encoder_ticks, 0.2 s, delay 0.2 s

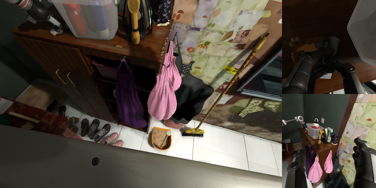R joints 52 53 24 135 -81 87 -85, 359 -260 1500, 72 68 -15, 69 -67 28, 126, tips 0 -75 145, 23 74 147, 0 74 147, -23 74 147. L joints 68 65 -47 69 -94 80 -115, 666 523 1216, 47 -20 -86, -40 -92 0, 0, tips 0 -3 140, 23 5 136, 0 -21 145, -23 15 125. Torso joints 837. Base. Camera 118 11 1553, 53 9 -84, 17 -99 0
2640,2648,2317,3584,1127,3043,1082,126,0,-75,145,23,74,147,0,74,147,-23,74,147,2824,2790,1517,2830,974,2959,736,0,0,-3,140,23,5,136,0,-21,145,-23,15,125,837,0,0,2048

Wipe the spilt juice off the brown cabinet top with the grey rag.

2641,2648,2315,3584,1126,3042,1082,126,0,-75,145,23,74,147,0,74,147,-23,74,147,2824,2810,1518,2809,948,2941,788,0,0,-14,133,23,5,136,0,-6,140,-23,15,125,837,0,0,2048
